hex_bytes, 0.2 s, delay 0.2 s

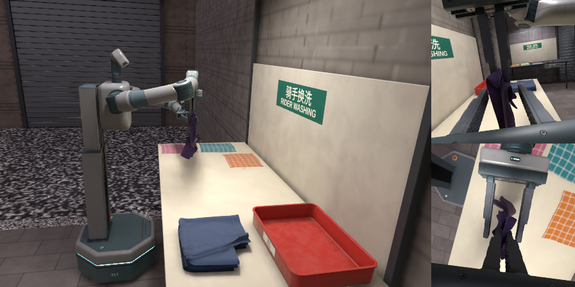R -146 408 2004, 0 100 0, 93 0 37, 8. L -144 440 1999, 37 0 -93, -93 0 -37, 62. Base. Camera 775, 1 29 96, 100 -4 0

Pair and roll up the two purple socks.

800800800800800800EF2800800800800800800837800800800
